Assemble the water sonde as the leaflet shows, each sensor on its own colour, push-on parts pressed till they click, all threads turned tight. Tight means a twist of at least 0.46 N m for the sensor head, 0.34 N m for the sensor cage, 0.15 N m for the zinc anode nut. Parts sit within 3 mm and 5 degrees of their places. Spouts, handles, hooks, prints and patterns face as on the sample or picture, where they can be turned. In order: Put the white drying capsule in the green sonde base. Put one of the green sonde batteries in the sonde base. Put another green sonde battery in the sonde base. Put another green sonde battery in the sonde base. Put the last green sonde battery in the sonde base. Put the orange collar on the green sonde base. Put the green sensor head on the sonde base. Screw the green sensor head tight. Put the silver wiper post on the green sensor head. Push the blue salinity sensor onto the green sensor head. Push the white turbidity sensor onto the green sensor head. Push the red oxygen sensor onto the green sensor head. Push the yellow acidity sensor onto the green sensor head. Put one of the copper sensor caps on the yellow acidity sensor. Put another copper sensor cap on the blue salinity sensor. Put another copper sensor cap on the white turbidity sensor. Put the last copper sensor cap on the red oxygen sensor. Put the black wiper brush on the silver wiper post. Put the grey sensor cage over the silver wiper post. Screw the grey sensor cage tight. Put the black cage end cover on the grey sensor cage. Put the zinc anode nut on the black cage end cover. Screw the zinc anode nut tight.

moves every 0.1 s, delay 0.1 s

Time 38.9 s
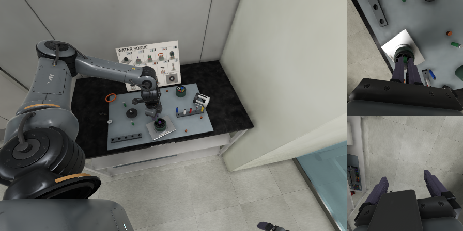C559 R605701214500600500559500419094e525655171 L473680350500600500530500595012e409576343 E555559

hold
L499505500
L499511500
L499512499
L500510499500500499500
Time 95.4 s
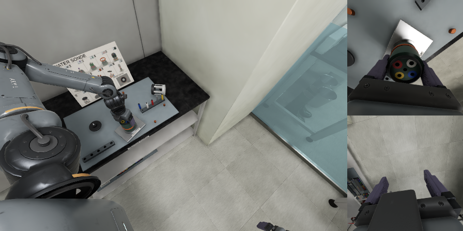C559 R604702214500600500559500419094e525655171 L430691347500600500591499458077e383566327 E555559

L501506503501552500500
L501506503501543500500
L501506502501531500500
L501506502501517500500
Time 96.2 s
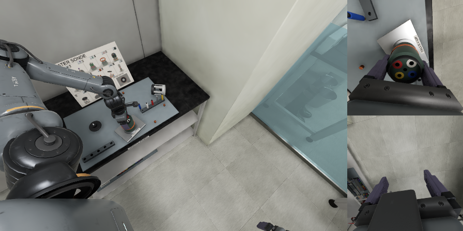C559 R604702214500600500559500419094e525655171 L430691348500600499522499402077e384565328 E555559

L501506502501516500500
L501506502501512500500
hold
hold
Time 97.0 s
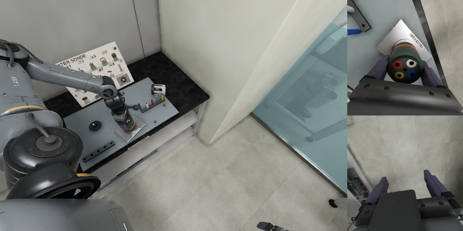C559 R604702214500600500559500419094e525655171 L430691348500600499491499400077e384566328 E555559

hold
hold
L502506502501508500500
L502506502501516500500
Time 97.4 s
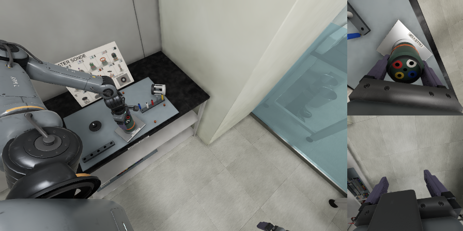C559 R604701214500600500559500419094e525655171 L430691348500600499489499401077e384566328 E555559

L502506501501512500500
hold
hold
L502506501501506500500
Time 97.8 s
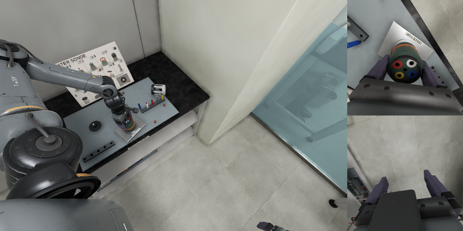C559 R604701214500600500559500419094e525655171 L430691348500600499474499403077e385565328 E555559

L502506501501510500500
L502506501500508500500
hold
hold
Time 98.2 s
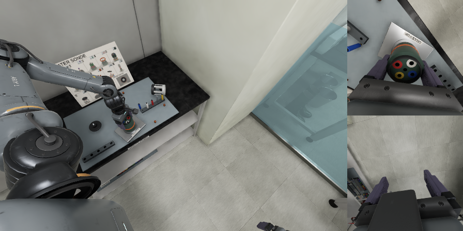C559 R604701214500600500559500419094e525655171 L430691348500600499468499405077e385565328 E555559

L501506501500481500500
L501507501500463500500
L502507501500469500500
hold
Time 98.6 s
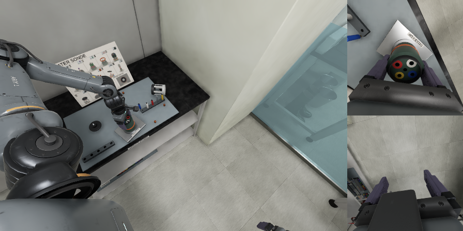C559 R604701214500600500559500419094e525655171 L430691348500600499494499400077e385565328 E555559

hold
hold
L501507502500477500500
L501506502500455500500
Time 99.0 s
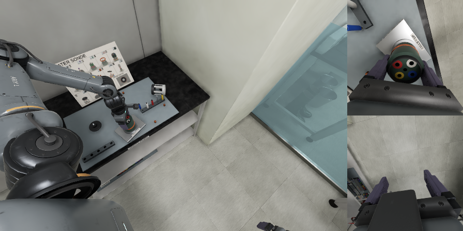C559 R604701214500600500559500419094e525655171 L430691348500600499503499400077e384565328 E555559

L501506502500448500500e500507501
L501506502500447500500
L501505502500447500500
L501505502500447500500
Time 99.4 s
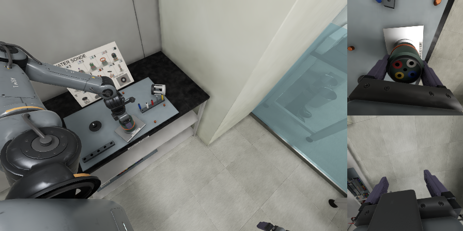C559 R604702214500600500559500419094e525655171 L430691347500600500568499427077e384566327 E555559

L501505503500447500500
L501505503500447500500
L500504503500447500500e499506500
L500504503500447500500
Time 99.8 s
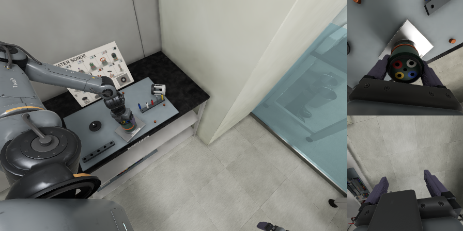C559 R605702214500600500559500419094e525655171 L430691347500600500600500497077e383566327 E555559

L500504503500447500500
L500504503500447500500
L499503502500447500500
L499503502500447500500
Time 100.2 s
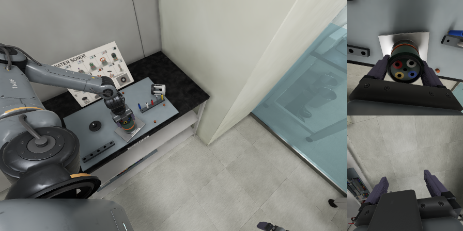C559 R605702214500600500559500419094e525655171 L430691348500600501572500569077e383567327 E555559

L499503502500447500500
L499502502500447500500e498504499
L499502501500447500500
L499502501500447499500
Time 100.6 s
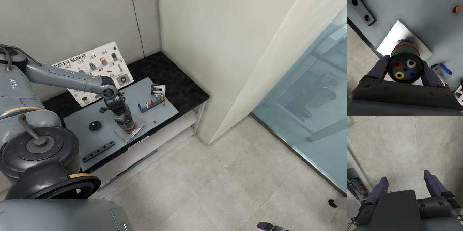C559 R605702214500600500559500419094e525655171 L430691348500600501502499600077e382568326 E555559

L499502501500447499500
L499501501500447499500
L499501500500447499500
L499501500500447499500e497503498
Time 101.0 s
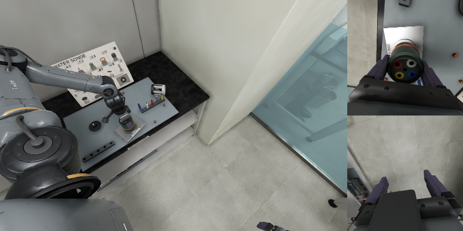C559 R605702214500600500559500419094e525655171 L430691348499600500430499572077e382568326 E555559

L500501500500447499500
L500500500500449500500
L500500500500460500500
L500500500500473500515
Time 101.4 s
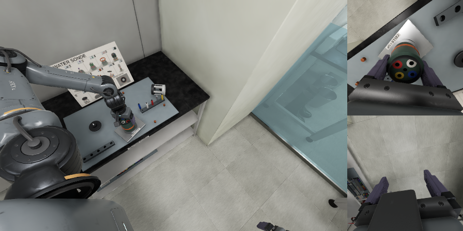C559 R605702214500600500559500419094e525655171 L430690348499600500400499500077e382569326 E555559

L500500500500484500500
L501500500500492500500
hold
hold
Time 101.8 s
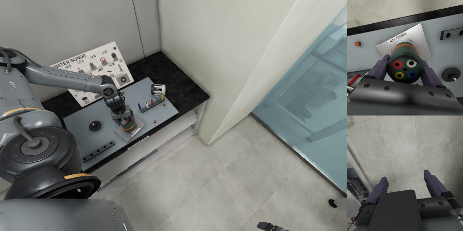C559 R605701214500600500559500419094e525655171 L430690348499600500404499472080e382569326 E555559

L500500500500500500500
L499500500500503500500
L499500500500522500500e498501499
L500501500500542500500
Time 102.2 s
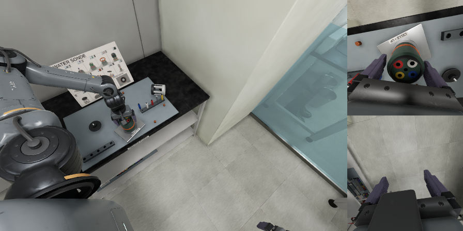C559 R605702214500600500559500419094e525655171 L430690348500600500404499473092e382569326 E555559

L500501500500551500500
L500500500500552500500
L500500500500552500500e499500500
L500500500500552500500
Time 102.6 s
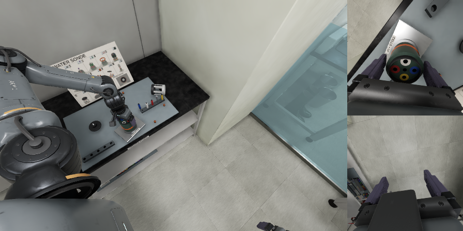C559 R605701214500600500559500419094e525655171 L430690348500600500410500543092e382569326 E555559

L500500500500552500500
L500500500500552500500
L501500500500552500500
L500500500500552500500
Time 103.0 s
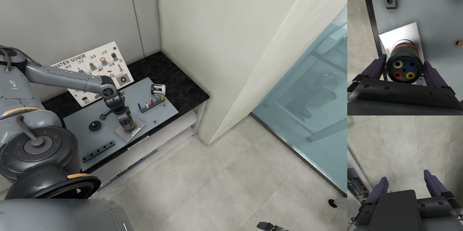C559 R605702214500600500559500419094e525655171 L430690348500600500468500595092e382568326 E555559

L500500500500552500500e498501499
L500500500500552500500
L500500500500552500500
L500500500500552500500
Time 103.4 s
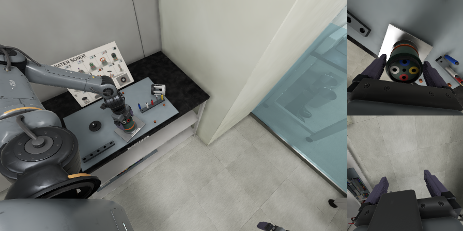C559 R605702214500600500559500419094e525655171 L430690348500600500555500584092e383568326 E555559

L500500500500552500500
L500500500500552500500
L500500500500552500500
L500500500500552499500
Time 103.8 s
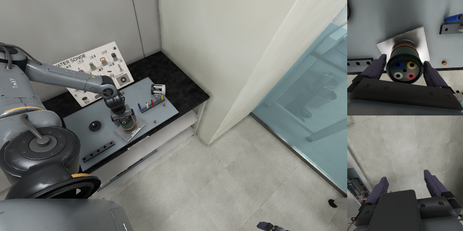C559 R605702214500600500559500419094e525655171 L430690348500600500596500529092e383567327 E555559

L500500500500552500500e498501499
L499500500500552500500
L501500500500552500500
L500500500500552500500
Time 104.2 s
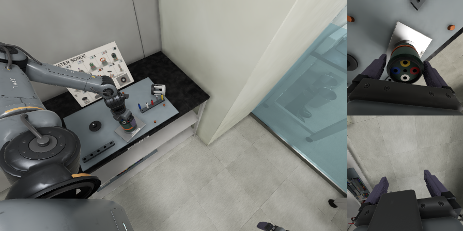C559 R605702214500600500559500419094e525655171 L430691348500600500587500451092e383567327 E555559

L500500500500552500500
L499500500500552500500
L500500500500552500500
L500500500500552500500
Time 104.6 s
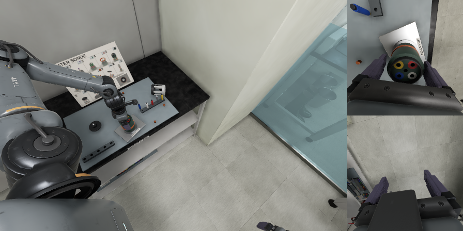C559 R605702214500600500559500419094e525655171 L430691348500600500525500403092e384566328 E555559

L500500500500552499500e499500499
L500500500500550500500
L500500500500540500500
L500500500500528500460
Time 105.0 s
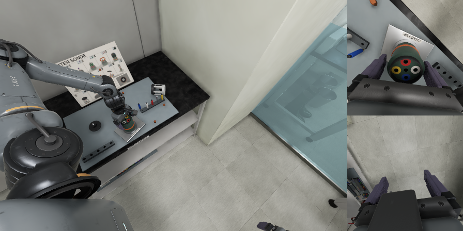C559 R605701214500600500559500419094e525655171 L430690348500600500449500414092e384565328 E555559

L500500500500516500460
L500500500500507500460
L500500500500503500500
L500500500500501500460
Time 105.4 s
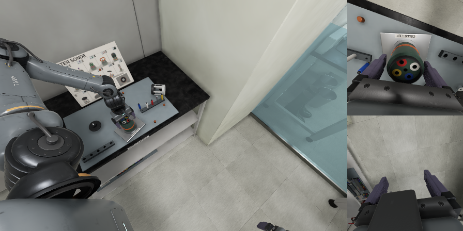C559 R605701214500600500559500419094e525655171 L430690348500600500427500432088e385565328 E555559

L501500501500500500460
L501500501500500500490
L501500501500500500490
L501500501500500500490
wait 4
L501500501500477500500
L501500501500455500500
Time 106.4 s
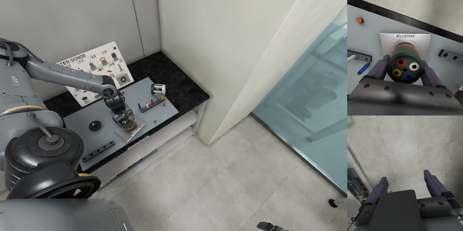C559 R605701214500600500559500419094e525655171 L430690348500600500426499433077e385565328 E555559

L501500501500448500500e497503498
L501500501500448500500
L501500501500447500500
L501500501500447500500
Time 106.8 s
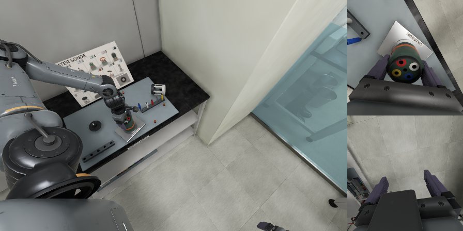C560 R605701214500600500559500419094e525655171 L430690348500600500490499400077e384565328 E555559

L501500501500448500500
L501500502500448500500
L501500502500448500500
L501500502500447500500e497503498
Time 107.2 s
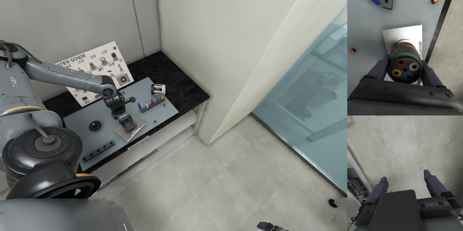C560 R605701214500600500559500419094e525655171 L430690348500600499565500424077e384565328 E555559

L501500502500447500500
L500500502500447500500
L500500502500448500500
L500500502500448500500
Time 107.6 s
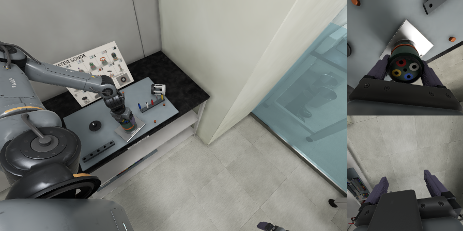C560 R605701214500600500559500419094e525655171 L430690348500600500600500494077e383566327 E555559

L500500502500448500500e497503498
L500500502500448500500
L500500502500447500500
L500500502500447500500
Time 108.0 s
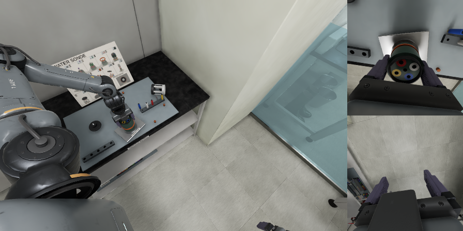C560 R605702214500600500559500419094e525655171 L430690348500600500574500567077e382567326 E555559

L499500502500448500500
L499500502500448500500
L499500501500448500500e497504498
L499500501500447500500
